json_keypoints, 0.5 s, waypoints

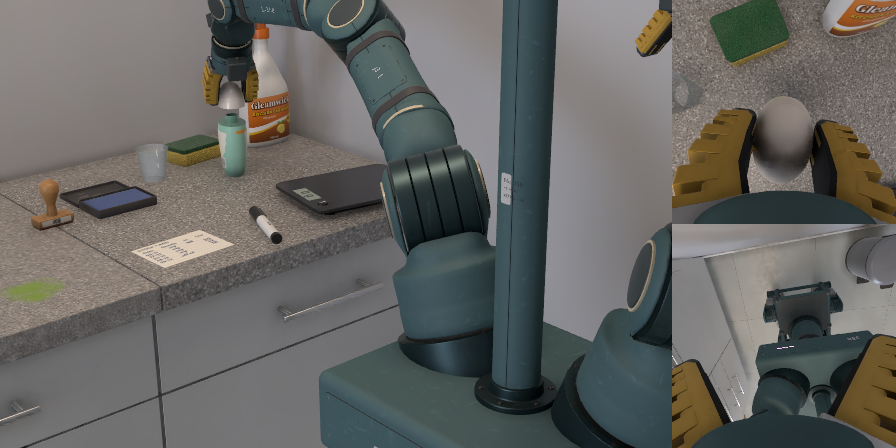R 388 65 312, 0 0 -100, 0 -100 0, 87. L 254 897 149, 17 39 -91, 92 -40 0, 41. Camera -813 -719 623, 59 73 -35, 77 -63 -2
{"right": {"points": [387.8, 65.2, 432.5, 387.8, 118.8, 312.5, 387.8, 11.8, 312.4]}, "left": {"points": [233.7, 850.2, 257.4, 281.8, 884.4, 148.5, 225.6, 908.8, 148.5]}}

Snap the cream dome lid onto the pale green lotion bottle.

{"right": {"points": [387.8, 65.5, 432.4, 387.8, 119.0, 312.4, 387.8, 12.0, 312.4]}, "left": {"points": [234.1, 850.4, 247.1, 280.2, 885.6, 138.2, 227.1, 908.1, 138.2]}}
